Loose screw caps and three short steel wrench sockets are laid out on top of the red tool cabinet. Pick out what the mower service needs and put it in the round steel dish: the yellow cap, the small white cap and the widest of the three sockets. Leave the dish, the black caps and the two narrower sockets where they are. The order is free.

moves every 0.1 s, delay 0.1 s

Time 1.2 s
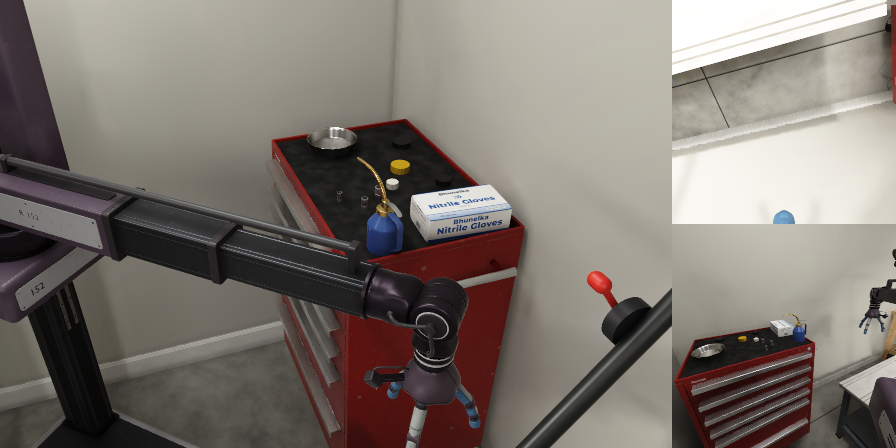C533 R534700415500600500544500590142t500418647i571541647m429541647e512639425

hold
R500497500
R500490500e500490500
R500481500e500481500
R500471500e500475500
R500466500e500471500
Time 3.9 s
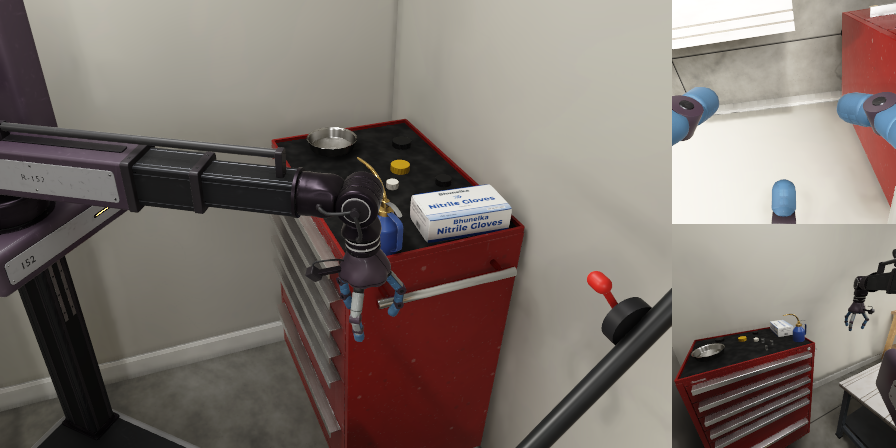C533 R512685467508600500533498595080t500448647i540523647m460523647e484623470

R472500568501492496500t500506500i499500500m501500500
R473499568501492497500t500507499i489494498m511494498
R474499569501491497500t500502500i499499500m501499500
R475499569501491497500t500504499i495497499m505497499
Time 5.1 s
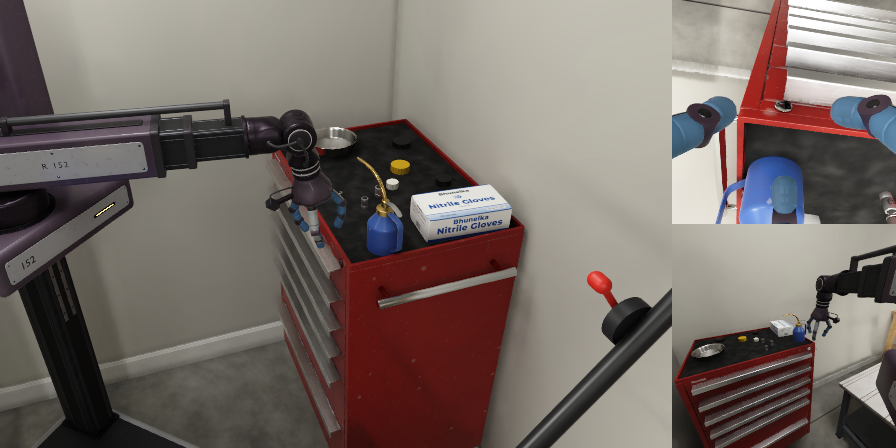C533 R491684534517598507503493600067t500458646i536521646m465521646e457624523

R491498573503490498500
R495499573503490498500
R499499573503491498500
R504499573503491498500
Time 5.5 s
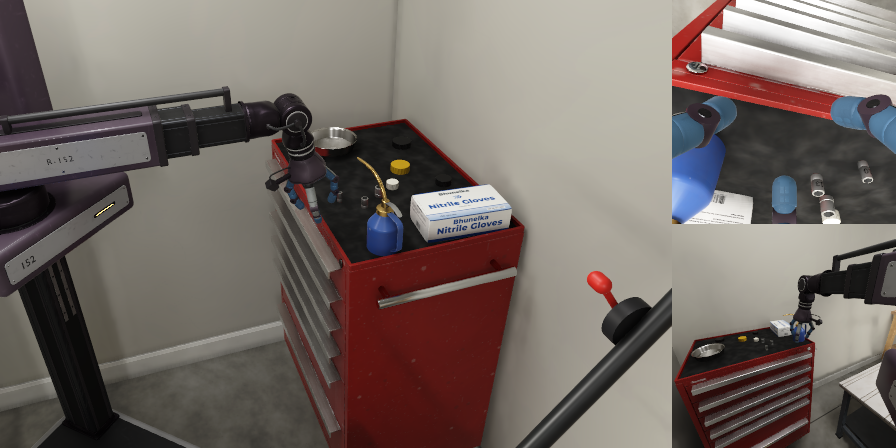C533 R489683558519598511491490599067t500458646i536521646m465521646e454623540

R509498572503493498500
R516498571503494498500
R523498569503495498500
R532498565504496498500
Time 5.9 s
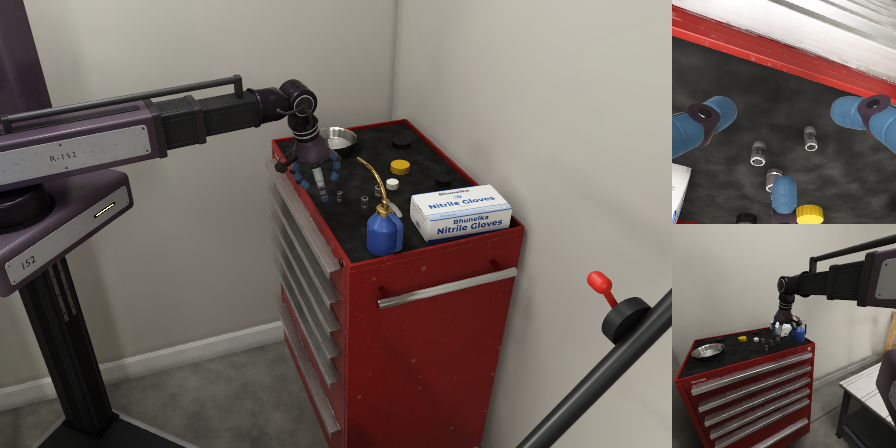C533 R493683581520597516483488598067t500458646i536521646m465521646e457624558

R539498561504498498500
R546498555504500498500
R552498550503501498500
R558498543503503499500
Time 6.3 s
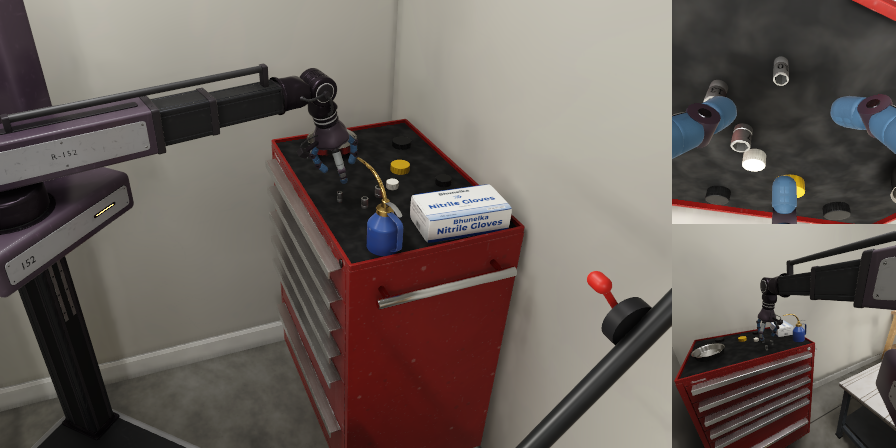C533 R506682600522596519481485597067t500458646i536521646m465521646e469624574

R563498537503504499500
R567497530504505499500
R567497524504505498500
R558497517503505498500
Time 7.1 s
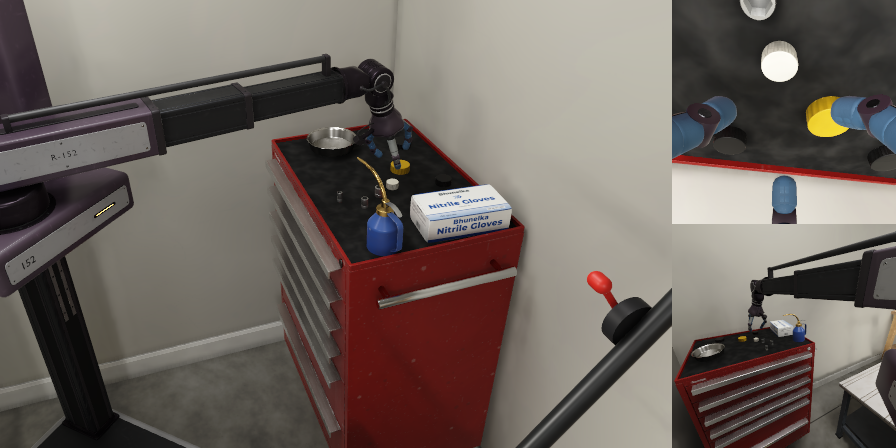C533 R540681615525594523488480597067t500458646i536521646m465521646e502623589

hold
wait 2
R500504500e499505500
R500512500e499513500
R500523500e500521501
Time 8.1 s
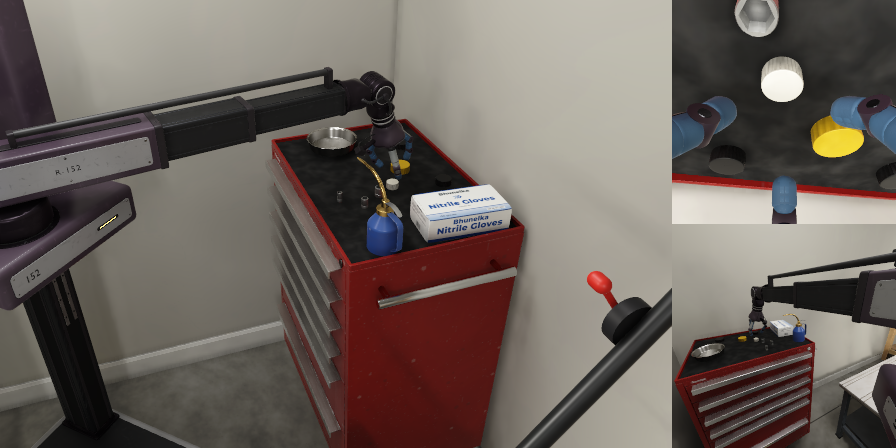C533 R541690615525594522489480597067t500458646i536521646m465521646e503631590

R500529499e497530498
R500520499e497522498
hold
hold
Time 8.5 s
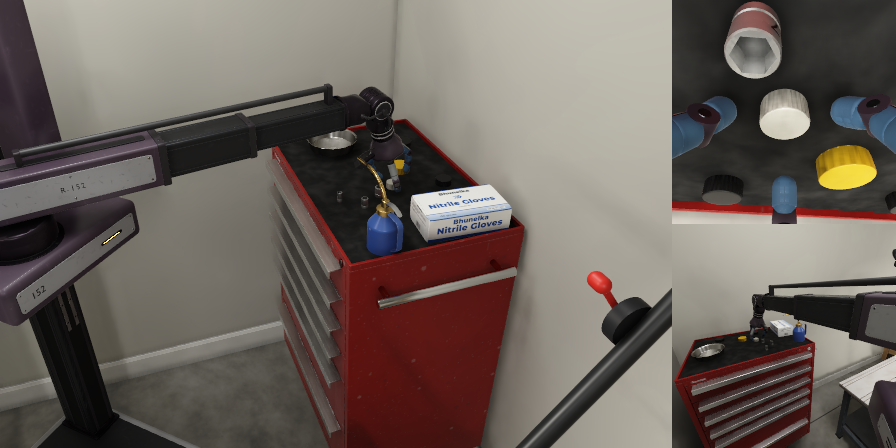C533 R541699615526594523488480597067t500458646i536521646m465521646e503641590

hold
R500503500497500503500t500501500i499499500m501499500
R499506500493500507500t500507500i494497500m505497500
R498508500490500510500t500511500i490494500m509494500
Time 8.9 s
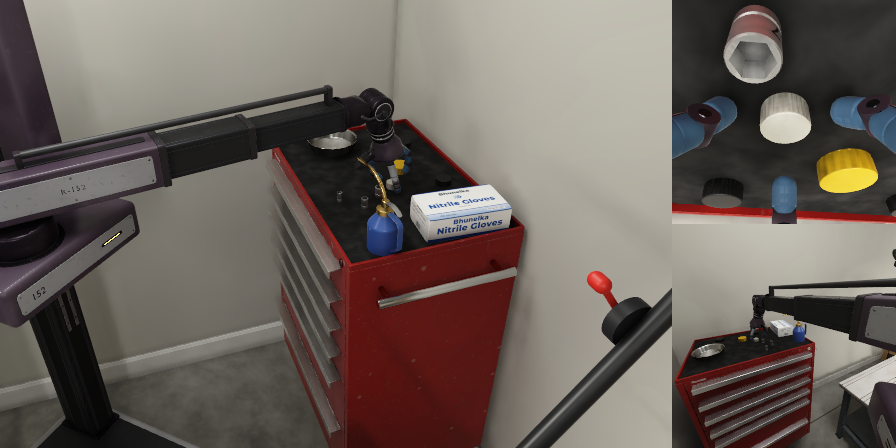C533 R541700615525594522489481597066t500459646i536520646m465520646e503642590

R498507501490500511500t500511500i490494500m510494500
R498505500492500508500t500511500i490494500m509494500
R499502500t500511500i490494500m509495500
Ri493496500
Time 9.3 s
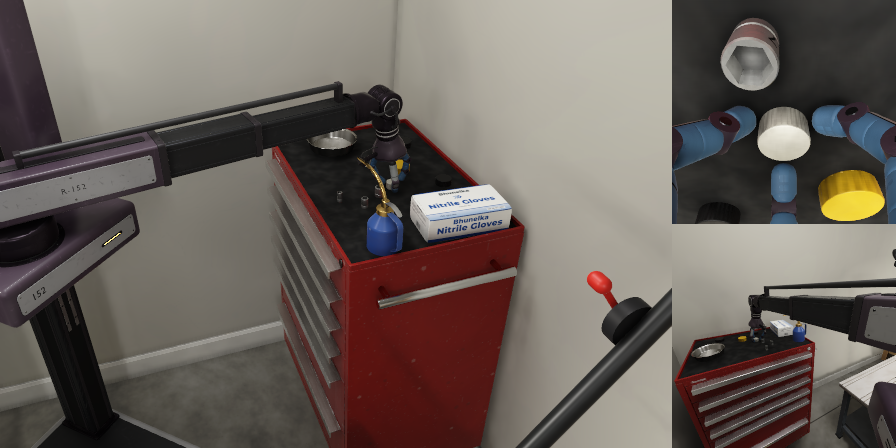C533 R540702615514598512490489599039t500473646i524514646m476514646e509642595

Rt500503499i496498498m505498499
Rt500506497i491495496m509495496
R500500500t500510496i487492494m513492494
hold
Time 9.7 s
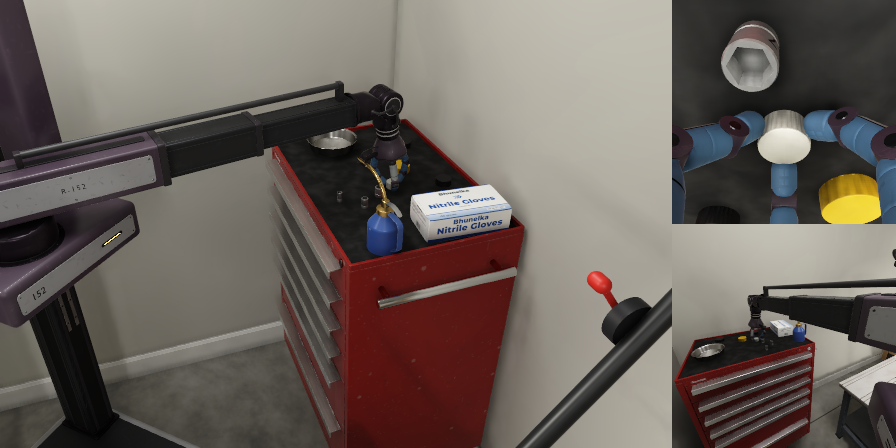C533 R540702615513598511490490599029t500478646i519511646m481511646e510642596

hold
R500498500t500509496m511494495
R500491500e500491500
R500482500e500482500
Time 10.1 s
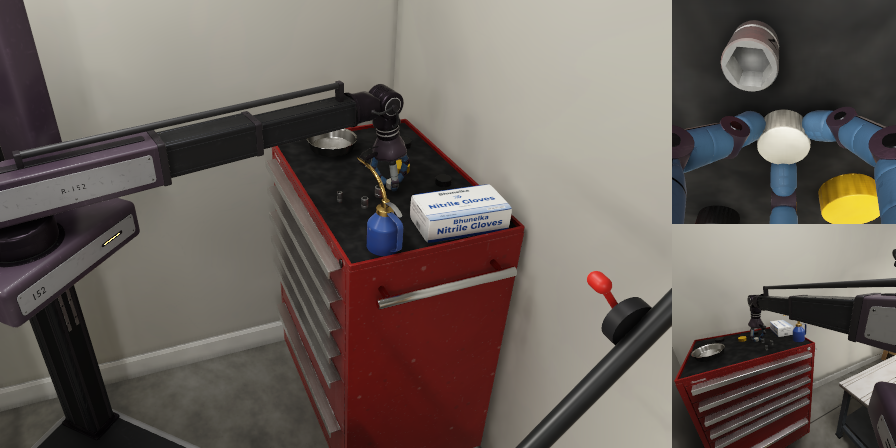C533 R540702615513598511490490599028t500478646i519511646m481511645e510642596

R500472500e499475499
R500468500e499471499
R500469500e500470499
R500474500e500475500
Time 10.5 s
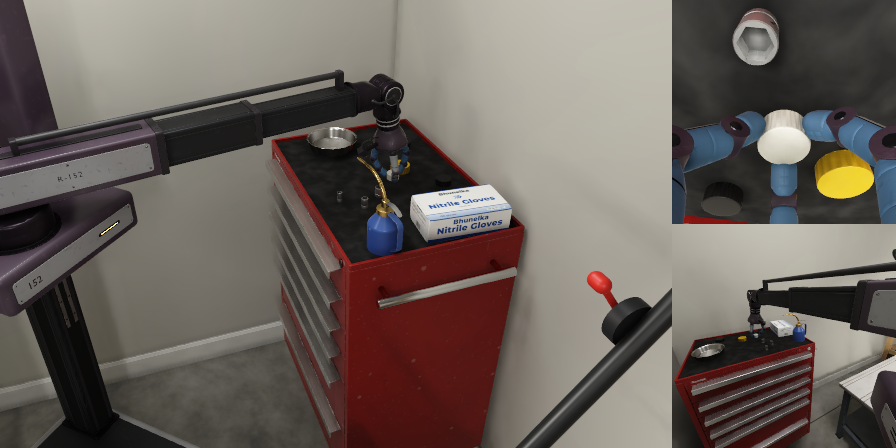C533 R540694615514598511490490599028t500478646i519511646m481511645e510635596

hold
hold
hold
hold
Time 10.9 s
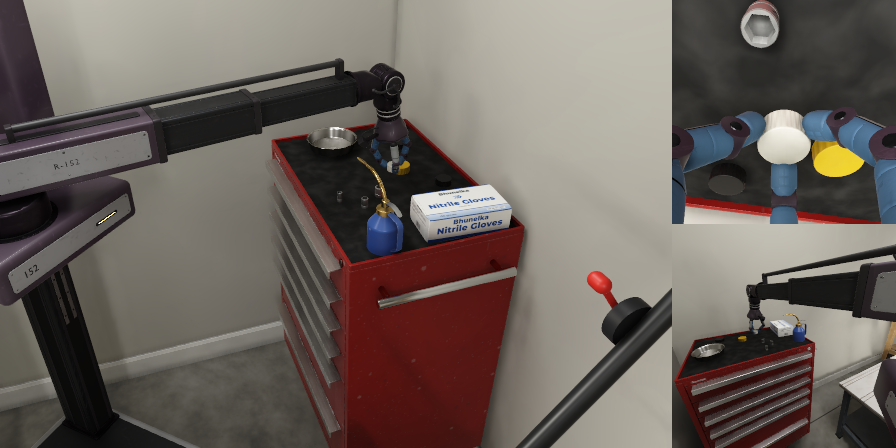C533 R540689615513598511490490599028t500478646i519511646m481511645e510628596

R493500510501499499500
R485499521502497499500
R474499536502495498500
R467498545503493497500
R463498552503492497500
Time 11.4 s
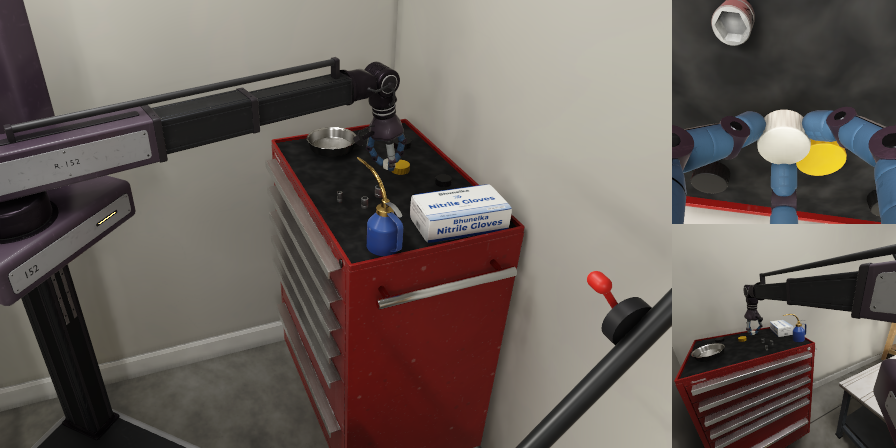C533 R536689620514598513488489599028t500478646i519511646m481511645e506628600

R462498554504492497500
R462498555504492497500
R461497555504492497500m510493495
R461497554504492497500
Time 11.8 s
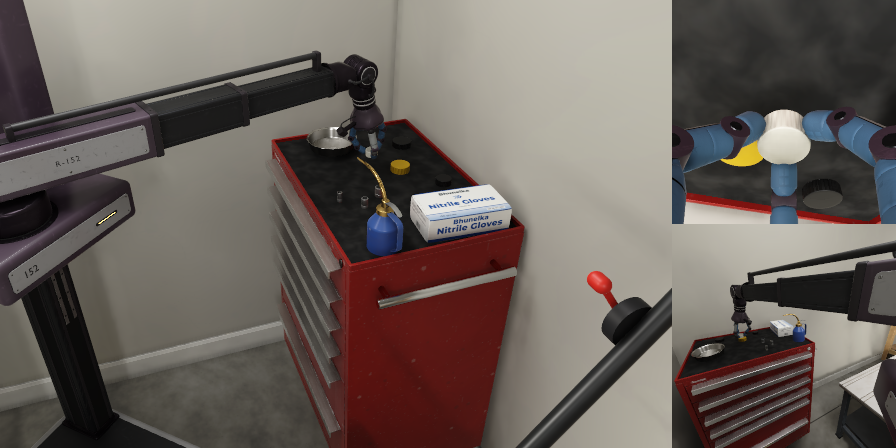C533 R525688638516597518479486597028t500478646i519511646m481511645e495629612

R461497554504491497500
R461497554504491497500
R462497555504492498500
R462497555505492498500
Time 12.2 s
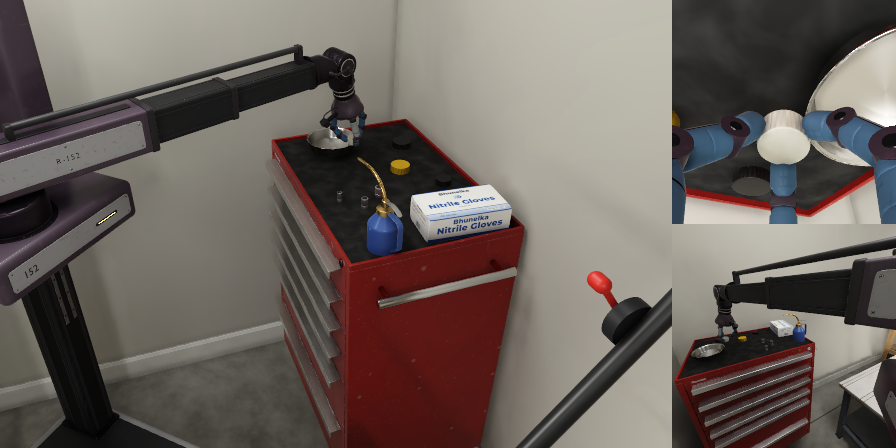C533 R513687656518596523469483594028t500478646i519511646m481510645e483629625

R463496553505492498500
R468497545504493498500
R475497534503495499500i489492494
R485498521
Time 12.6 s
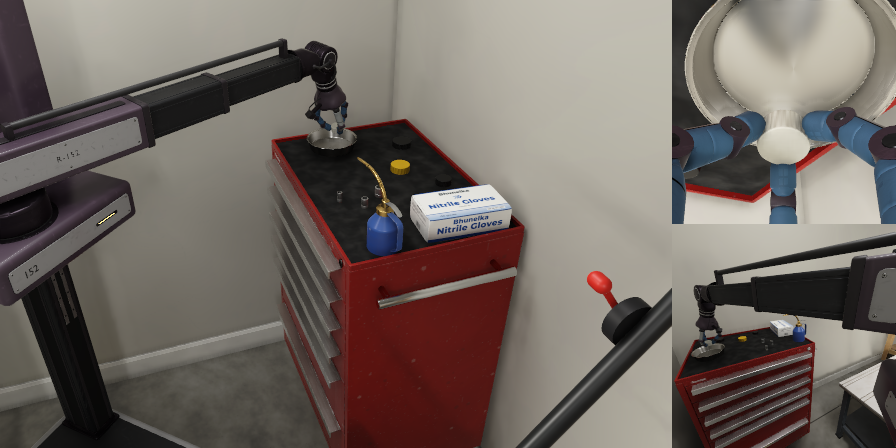C533 R502686673518594529461480590028t500478646i519511646m481510645e473629637

hold
hold
hold
hold
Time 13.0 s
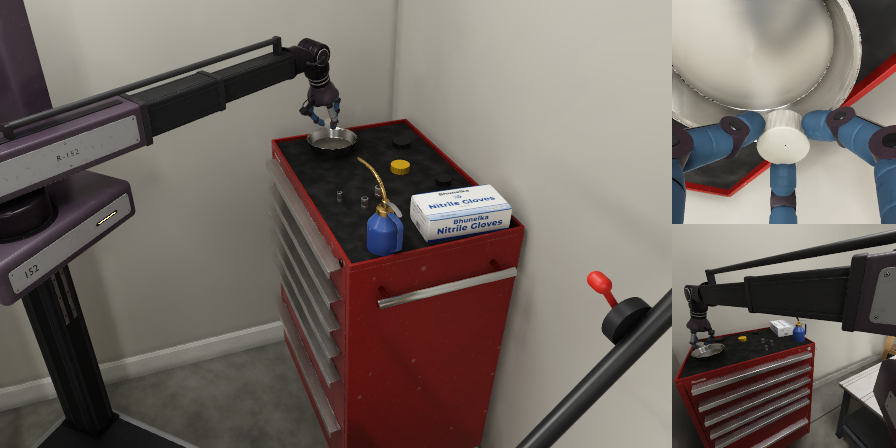C533 R498686679518593531459478589028t500478646i519510646m481510645e470629641

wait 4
R500502499
R500509499e499509500
R500518499e500518500
R500525500e499525500
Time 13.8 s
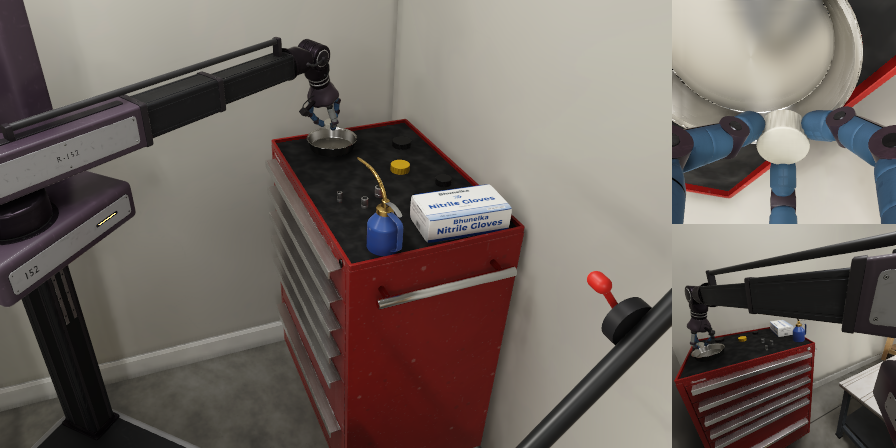C533 R498687678518593531459479589028t500478646i519510646m481510645e470629641

R500526500e499526500
R500520500e499521500
hold
hold
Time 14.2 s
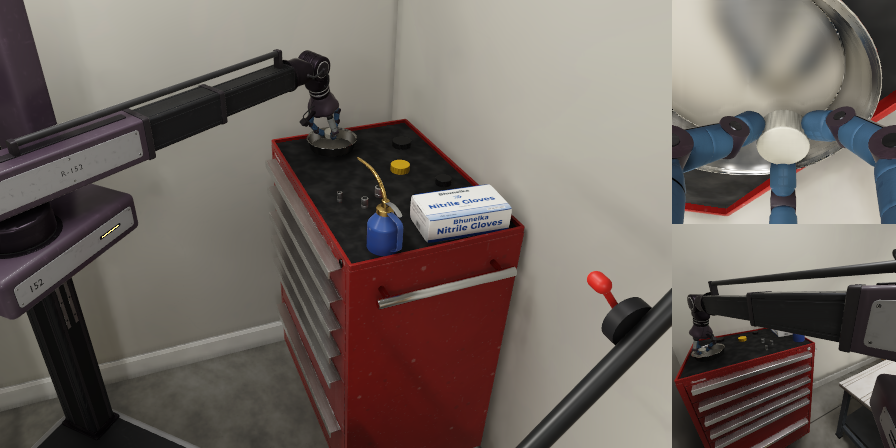C533 R498695678518593531459479589028t500478646i519510646m481510645e470637641

hold
hold
R501503501495500502500
R501507501490500504500
R501509502486499506500
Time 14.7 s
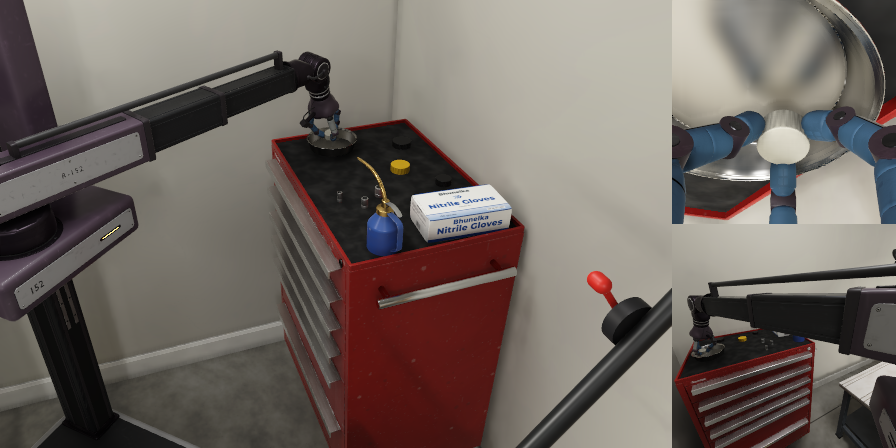C533 R498696678517594529459480589028t500478646i519510646m481510645e470638641

R501508502486499507500t500507497i492494496m508495496
R501505502490500506500t500502499i497498499m503498499
R501503501494500503500t500499500i500501500m499500500
R500501500t500499500i501501500m499501500
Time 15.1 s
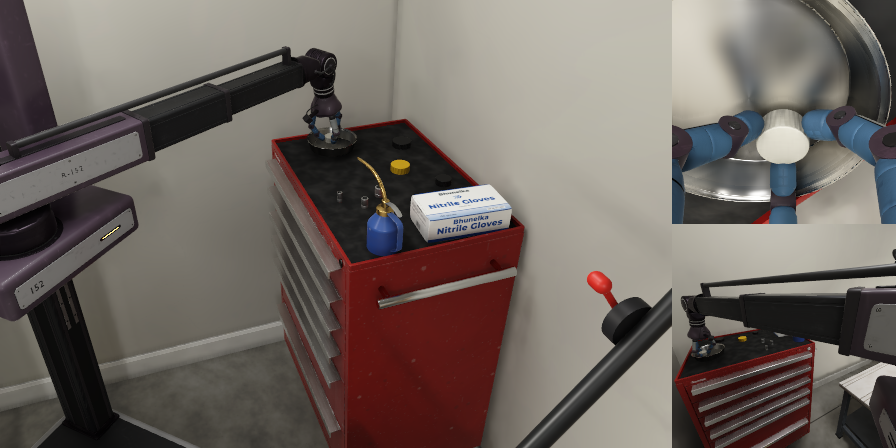C533 R498698679510598516460489591029t500477646i520510646m480510646e475638650

Rt500499500i501501500m498501500
Rt500498500i502501500m498501500
Rt500498500m498501500
Ri502501500
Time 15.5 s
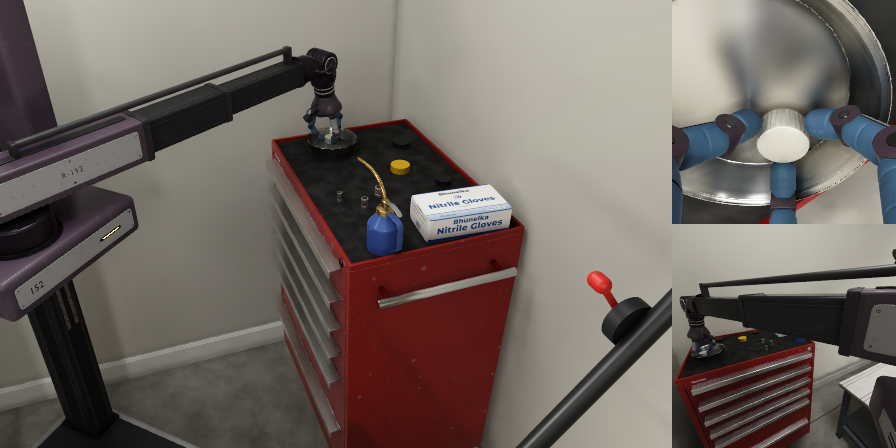C533 R498699679510598514459491591034t500475646i521512646m478512646e476638651

Rt500498500i502501500m499501500
Ri502501500m499501500
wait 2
Rm499501501
hold
Rm499501501
R500497500
R500491500m499501500e501491500
R500482500e501482500
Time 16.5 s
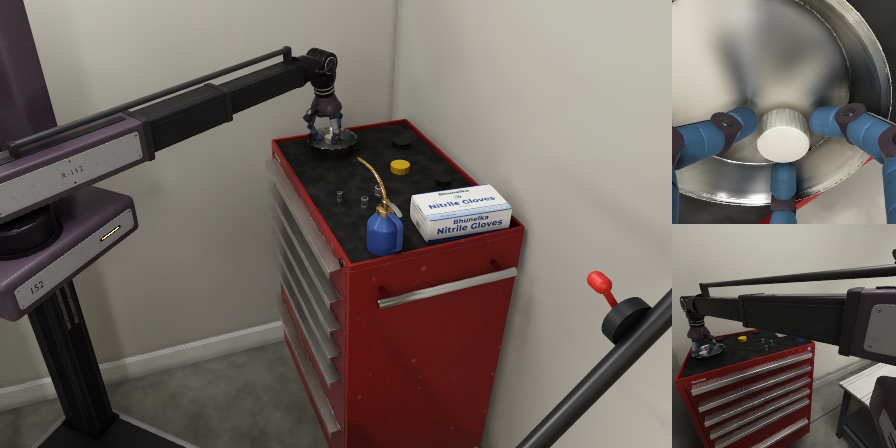C533 R498698678510598515460491591039t500472646i524513646m476513647e476638651

R500474500i500501500e500476500
R500473500e501473500
R500478500e500478500
hold
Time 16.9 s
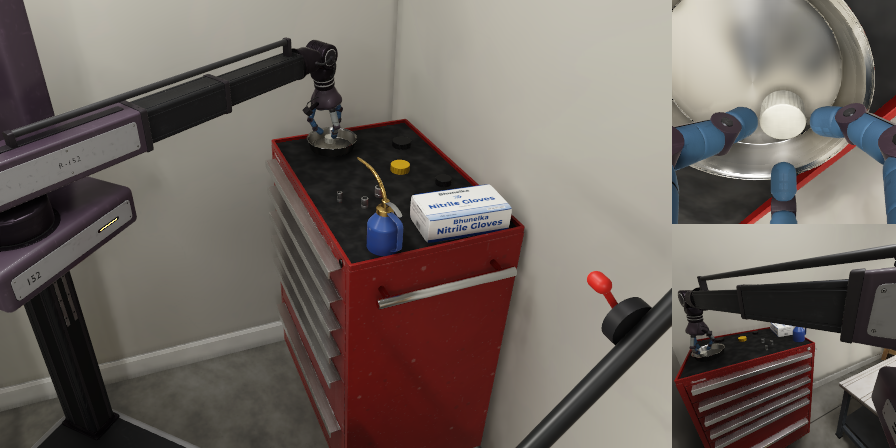C533 R498692679510598515459491591040t500472646i524514646m475514646e476631651

hold
hold
hold
R509499492501501500500t500494500i505502500m496503500
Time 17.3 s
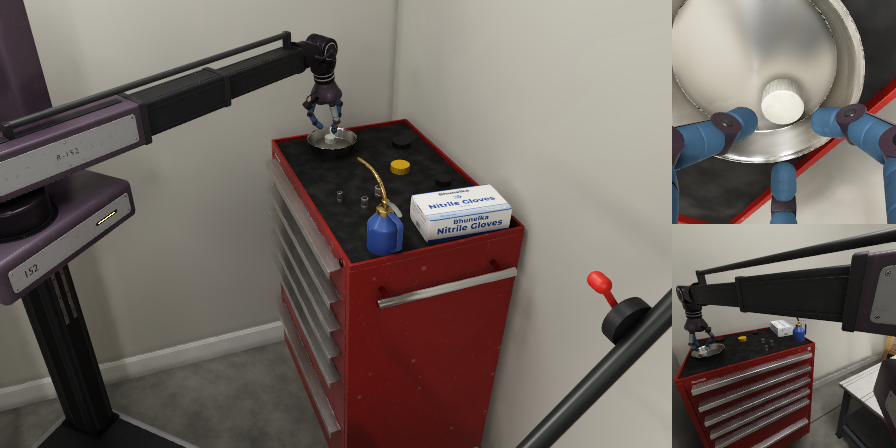C533 R498689679510598514459491591040t500472646i524514646m475514646e476628651

R520499484502502499500t500489500i510505500m491505500
R534498473503502498500t500485500i514508500m487508500
R543498466504503497500t500489500
R548497462504503496500
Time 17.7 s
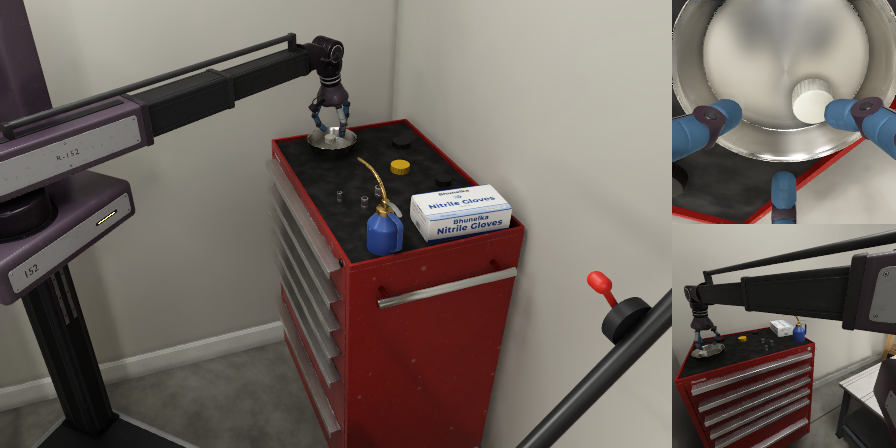C533 R505689673511598516461489591064t500459646i535520646m466520647e479628647

R551497459504503495500
R551497459504503495500
R551496459503503495500
R551496460503504495500
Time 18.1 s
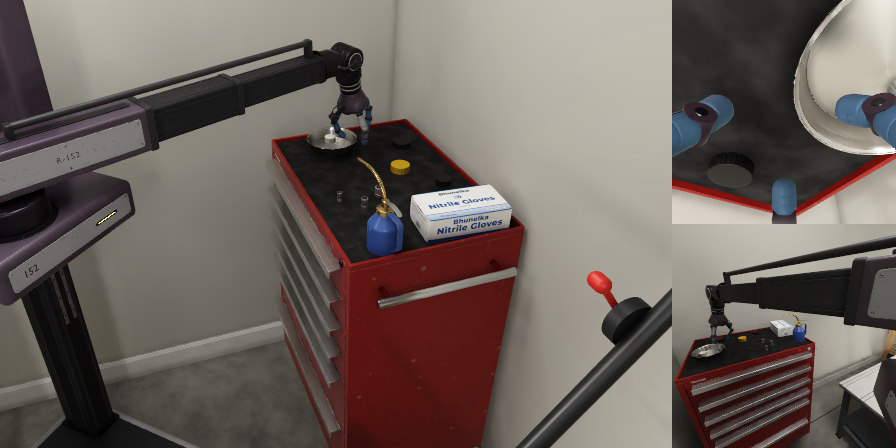C533 R521688660516597520463487592072t500456646i539522646m462522646e490628633

R551496459503504495500
R551496460503504495500
R550497460503503495500
R543497466503503495500
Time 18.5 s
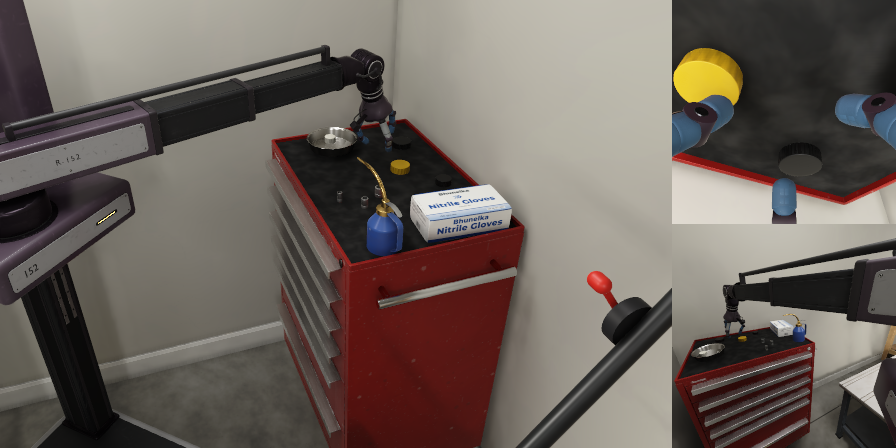C533 R537686647522595523467486593072t500456646i539522646m462522646e501628620

R533497474502502496500
R519498485
hold
hold
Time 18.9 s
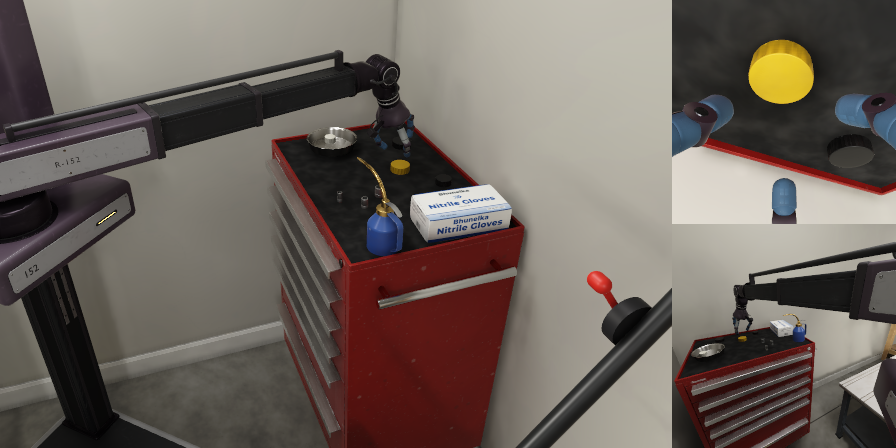C533 R547686639527593524468485594072t500456646i539522646m462522646e509628611

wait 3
R500500500
R500505500e500505500
R500513500e500513500
R500523499e501522500
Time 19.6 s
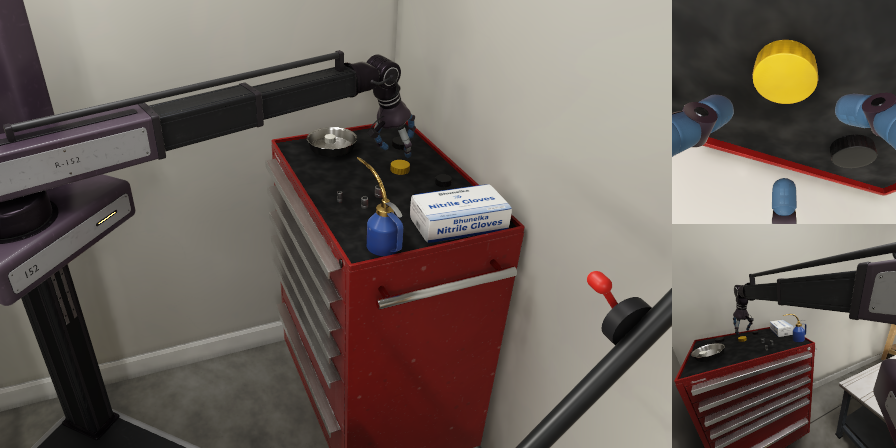C533 R547686639527593524468485594072t500456646i539522646m462522646e510628611

R500530500e501528501
R500532500e501530500
R500528500e500529500
R500520500e499521499
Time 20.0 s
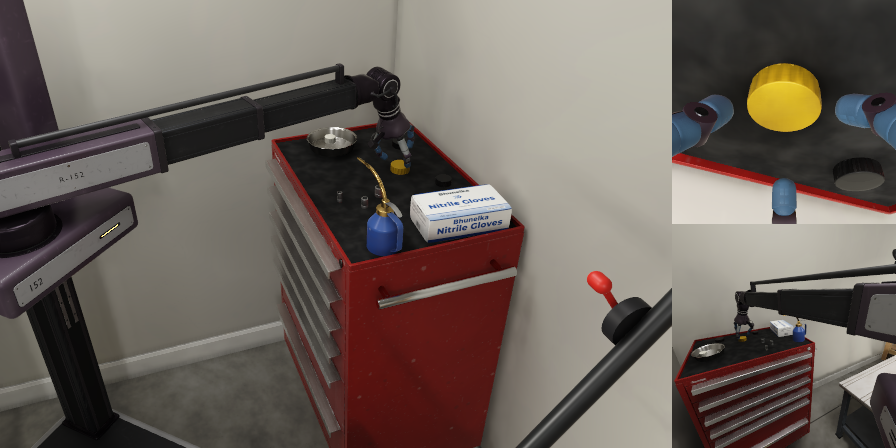C533 R547695639527593524468485594072t500456646i539522646m462522646e510636611

hold
hold
hold
R500500500
R501503500496500504500
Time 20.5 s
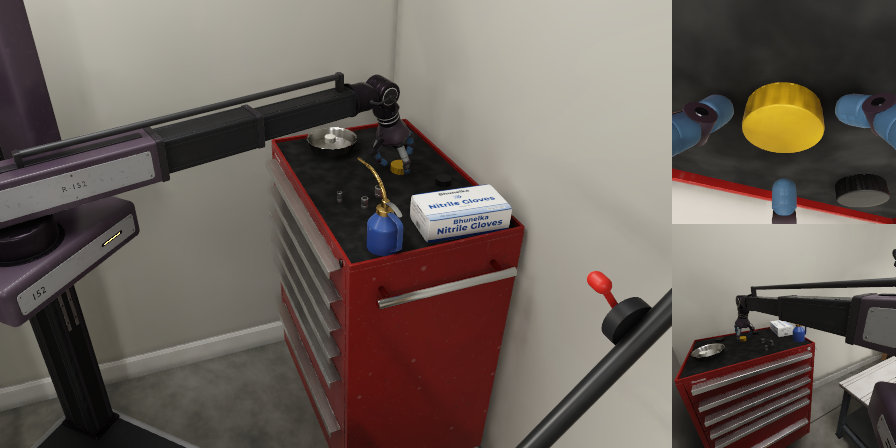C533 R547699639527593524468485594072t500456646i539522646m462522646e510641611

R501507500492500508500t500502500i498499500m502498500
R502509501489500512500t500508500i493496500m507496500
R502509501489500512500t500512500i490494500m510494500
R502505501492500509500t500511500i490494500m510494500
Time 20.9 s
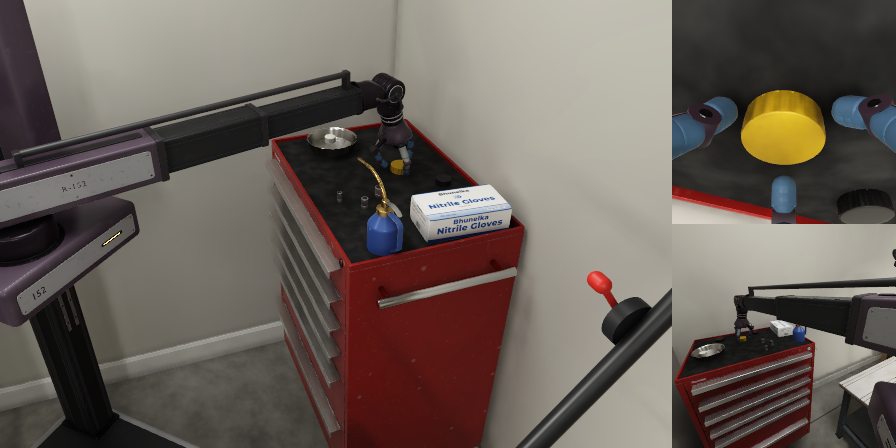C533 R547701639519597517469490595063t500461646i535520646m466520647e514641614

R501503500495500505500t500501500i498499500m502499500
Rt500504499i494497498m507496498
Rt500508498i489493497m512493496
Rt500511497i486492496m514492495
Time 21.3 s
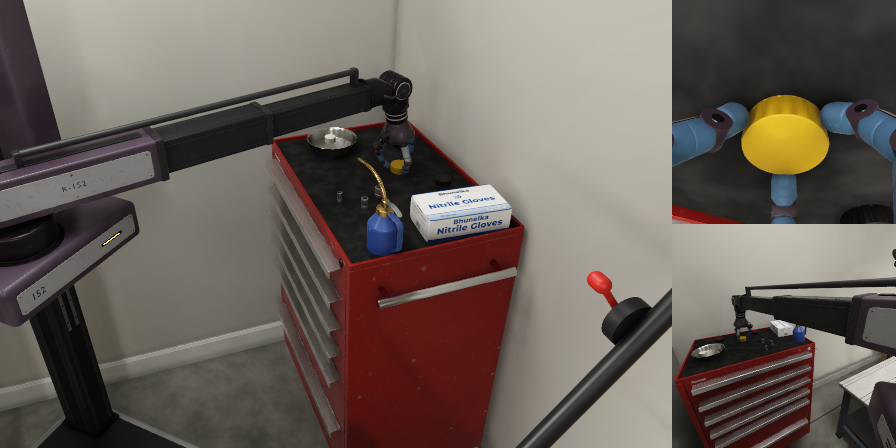C533 R548702639513599511470493595050t500467646i529517646m471516646e519641618

hold
hold
R500498500i488493496
R500491500e500491499
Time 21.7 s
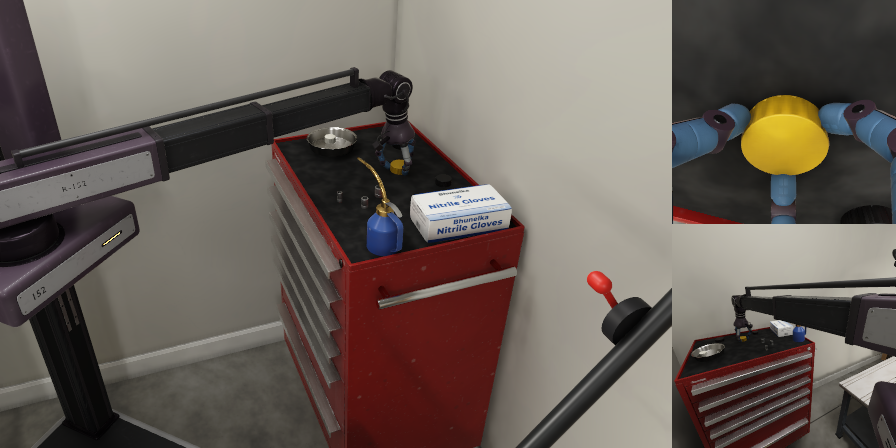C533 R548702639512599511470493595049t500468646i528516646m472516646e519641618

R500481500e500482499
R500472500e499474499
R499467499e499470499
R500469499e500469500
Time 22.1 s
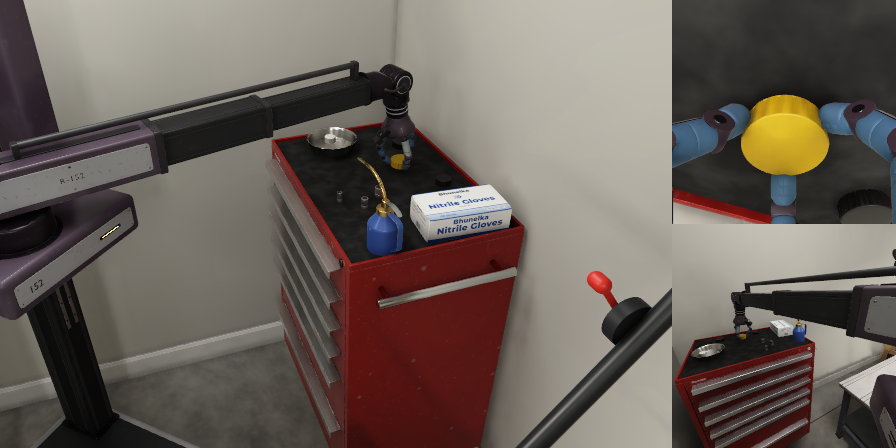C533 R548697639513599511470493595049t500468646i528516646m472516646e519637618

R500475500e500475500
R500485500
hold
hold
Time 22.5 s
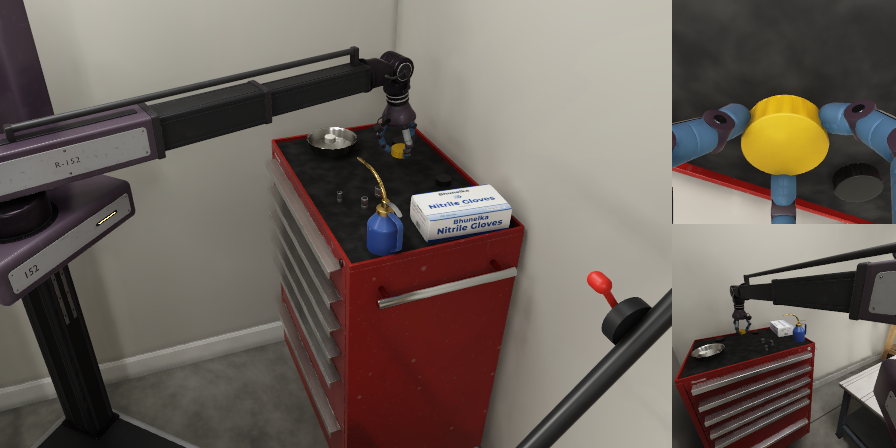C533 R548689639513599511470493595049t500468646i528516646m472516646e519629618

hold
R488499506501498499500
R476499512502497498500
R459498521503495497500
R448497527504495496500
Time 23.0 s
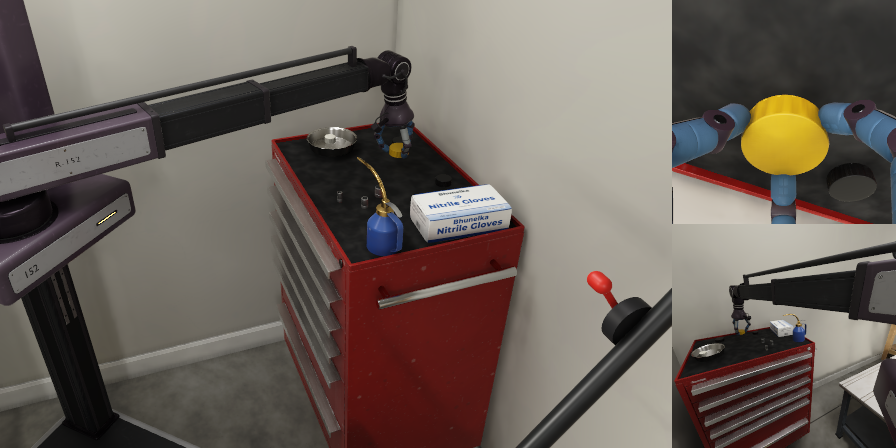C533 R545689640513598512468493595049t500468646i528516646m472516646e516628619

R440497531505494496500
R438497532505493496500
R437496532505492496500
R438496532505492496500
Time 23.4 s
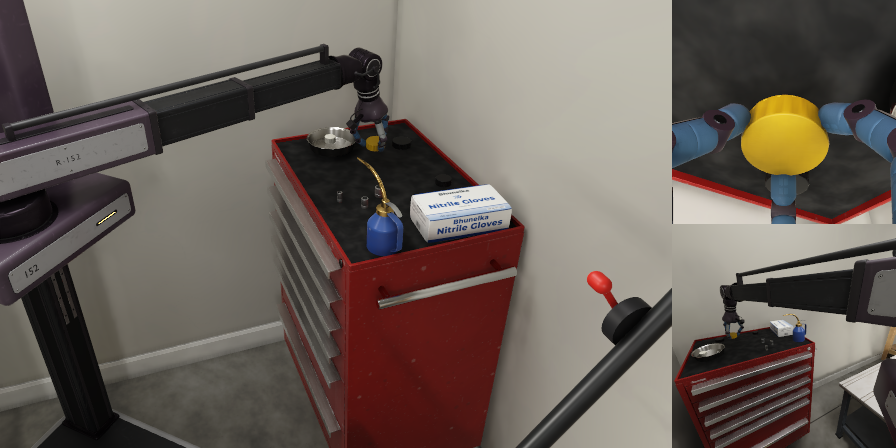C533 R528688650517597517462490592049t500468646i528516646m472516646e498628624

R438496532505493496500
R439496531505493496500
R448496526505494497500
R460497520504495498500
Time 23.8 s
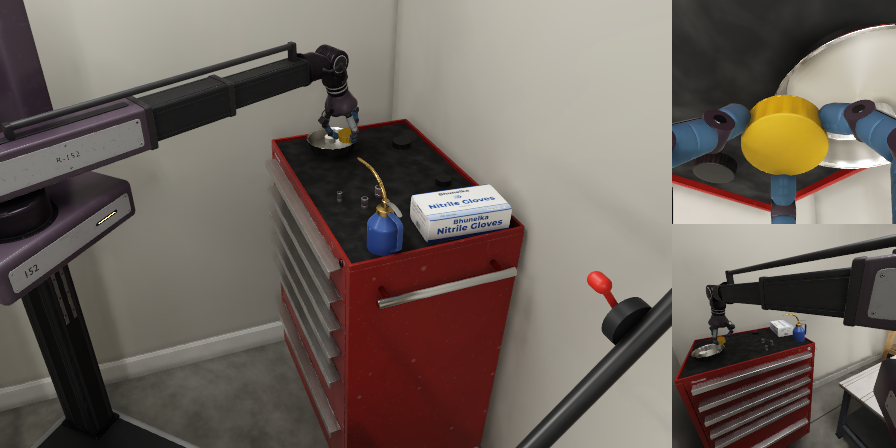C533 R508687661520595524454488588049t500468646i528516646m472516646e478628629

R476498512
hold
hold
Rm513494496
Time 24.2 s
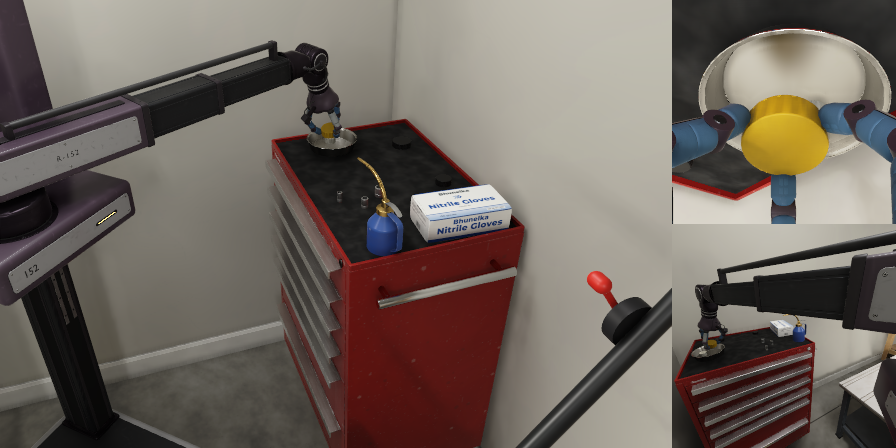C533 R498686666520594528450486585049t500468646i528516646m472516646e468628631

hold
hold
R500502500
R500508500e500509500
R500517500e500517500
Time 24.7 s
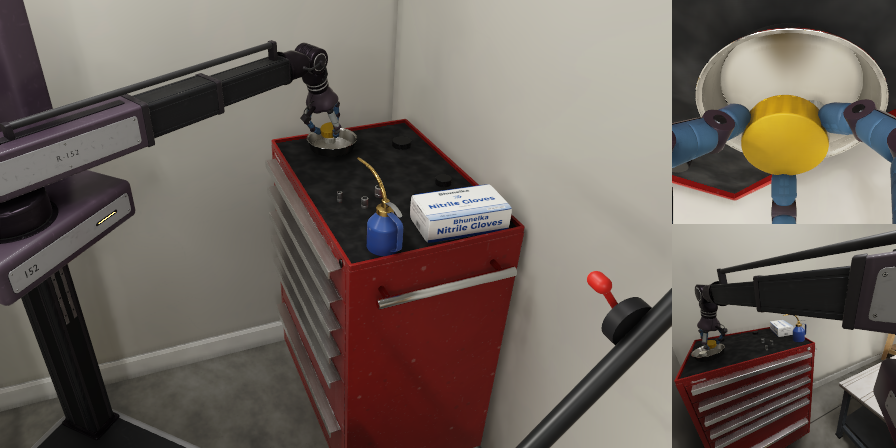C533 R498686666520594528450485585049t500468646i528516646m472516646e468628631

R500525500e500524500
R500526500e499527500
R500521499e499521500
R500511499
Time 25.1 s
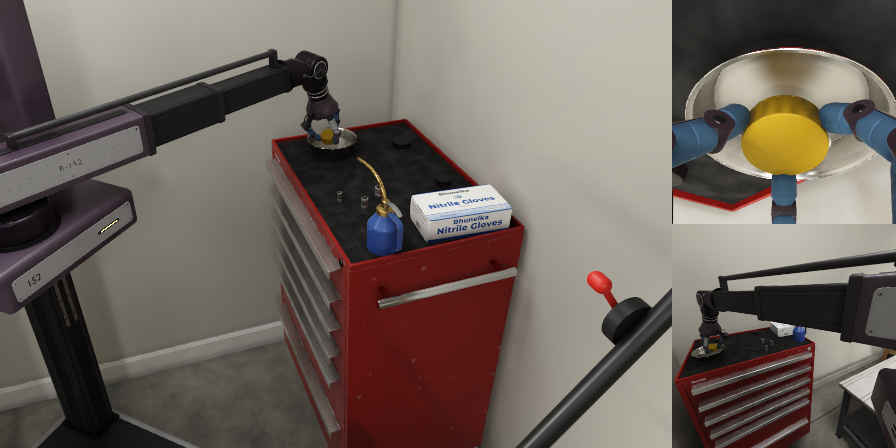C533 R498693667520594528450485585049t500468646i528516646m472516646e468635631

hold
hold
hold
R501503501495500502500
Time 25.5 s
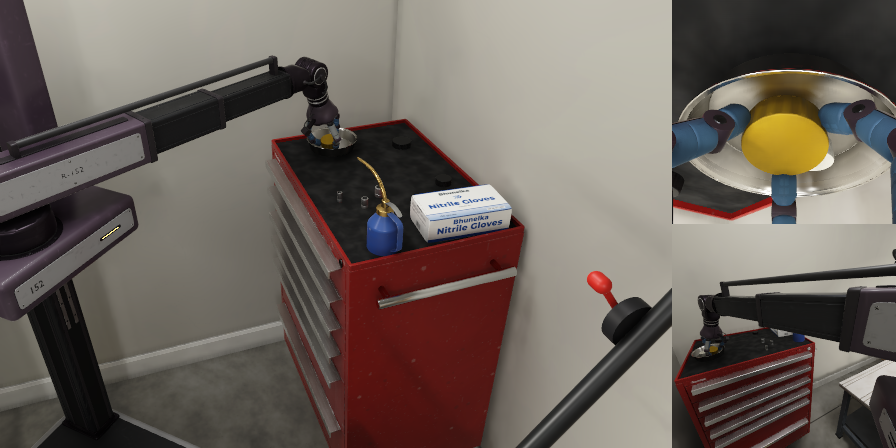C533 R498695666520594528450485585049t500468646i528516646m472516646e468638631

R502506501491500505500
R502508502488500508500
R502508502487500509500t500507498i490495497m509495498
R501505502t500502499i497498499m503498499
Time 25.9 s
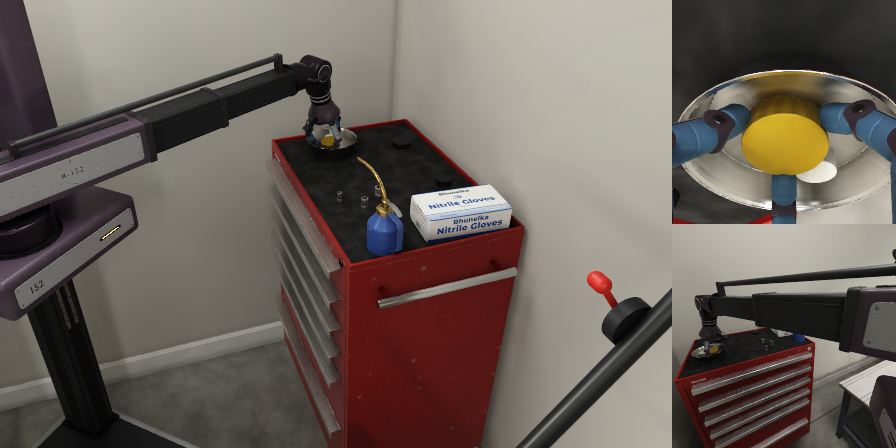C533 R498697667515597520451490586049t500468646i528516646m472516646e471638635

R501502501494500504500t500499500i501500500m499500500
Rt500499500i501500500m499501500
Rt500498500i501501500m499501500
Rt500498500i502501500m498501500
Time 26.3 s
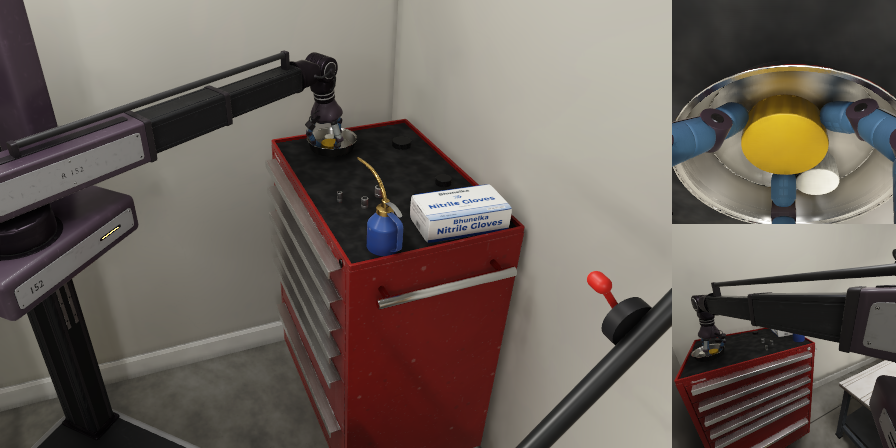C533 R499698667510599513451494587052t500466646i530517646m470517646e475638641

Rt500497500i503502500m498502500
Rm498502500
Rt500498500m498501500
Rm498501500
Rt500499500
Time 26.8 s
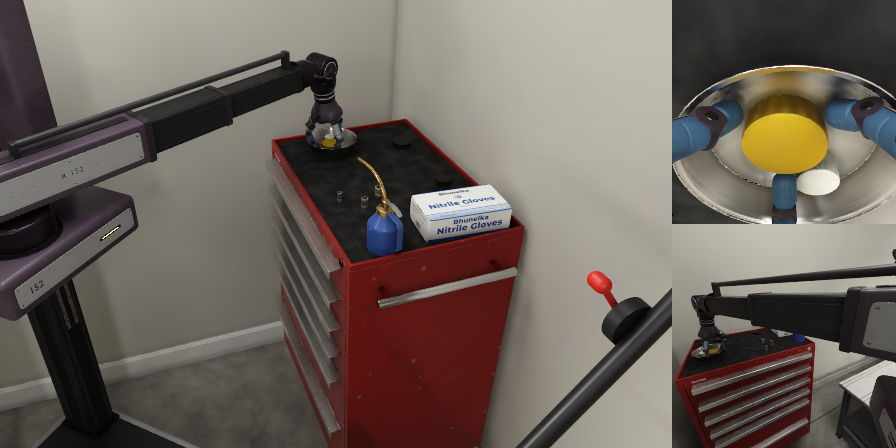C533 R499698667510599513451494587060t500462646i533519646m467519646e475638641

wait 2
R499497500
R499491500e499491499
R500482500e499482499
R500474500e499476499
R500473499e500473499
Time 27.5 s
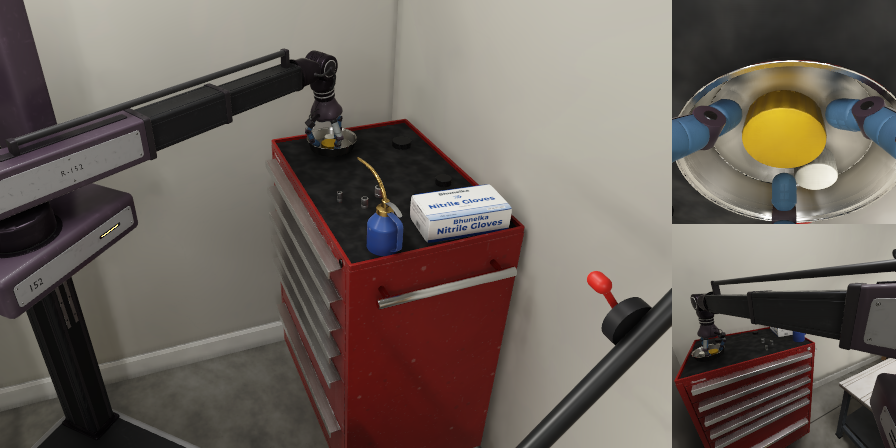C533 R498696667510599513451494587061t500462646i533519646m467519646e475636641

R500478499e499478499
hold
R500495500
hold
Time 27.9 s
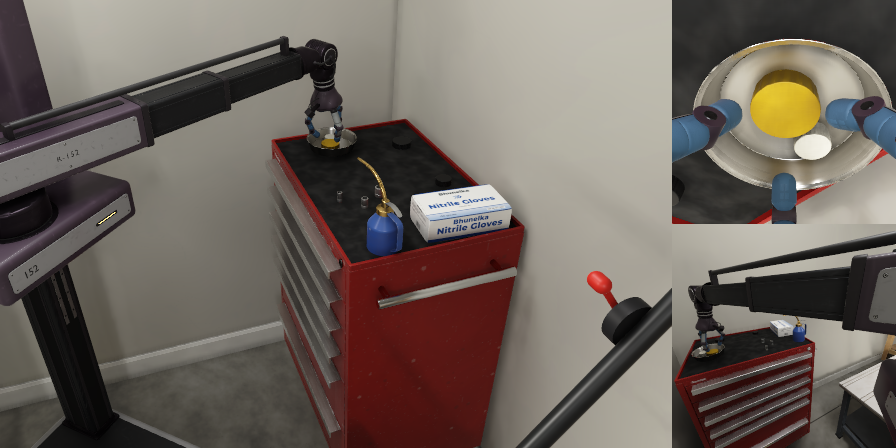C533 R498689667510599513451494587061t500462646i533519646m467519646e475628641

hold
R506499488501503499500t500504500i497498500m504498500
R513499475502508499500i496498500
R523498457504513499500t500504500m504497500
